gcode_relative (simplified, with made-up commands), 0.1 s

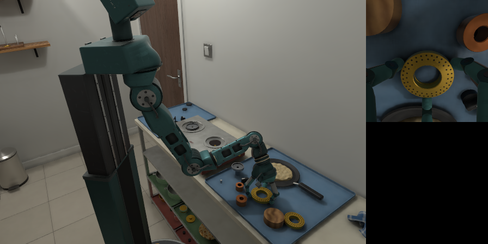R 495 97 24, 0 0 -100, -69 73 0, 84, tips 0 -51 153, 44 26 153, -43 25 152. Base. Camera 394 -732 789, -23 86 -46, 97 22 -7

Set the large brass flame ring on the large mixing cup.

G91 G1 X0.0 Y0.0 Z0.0 A0.0 B0.0 C0.0 S66.1
